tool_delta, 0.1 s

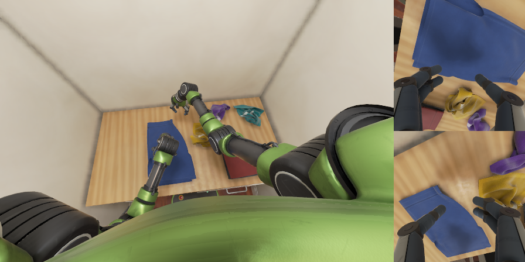R -110 817 543, 0 100 0, 99 0 -14, 50, tips 0 -34 145, 12 33 147, -12 33 147. L -158 818 280, 0 100 0, -48 0 88, 60, tips 0 38 146, 12 -41 147, -12 -38 147. Base. Head -12 64. Camera 1822, 0 90 44, 100 0 0

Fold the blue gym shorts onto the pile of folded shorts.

R484507503500500485500t500500500i500500500m500500500 L520511503500500476492t500496500i500505500m500505500 B500500500
